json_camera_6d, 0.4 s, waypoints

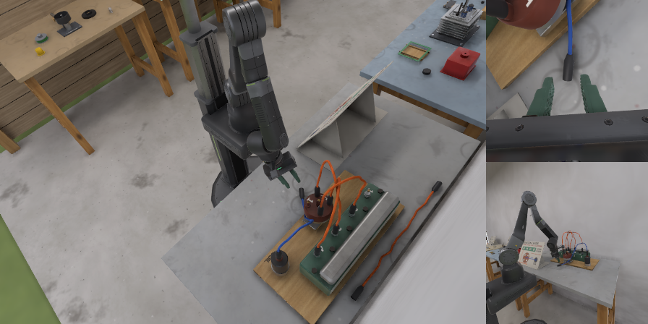R 185 75 1189, 56 63 54, -83 49 28, 35. Base. Camera 1976, -14 -58 -80
{"arm": {"position": [0.185, 0.075, 1.189], "rotation": [0.087, 0.604, -0.792, -0.827, 0.487, 0.281], "gripper": 0.035}, "base": [0.000, 0.000, 0.000]}

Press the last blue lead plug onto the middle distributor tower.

{"arm": {"position": [0.196, 0.077, 1.202], "rotation": [0.039, 0.675, -0.737, -0.831, 0.432, 0.352], "gripper": 0.035}, "base": [0.000, 0.000, 0.000]}
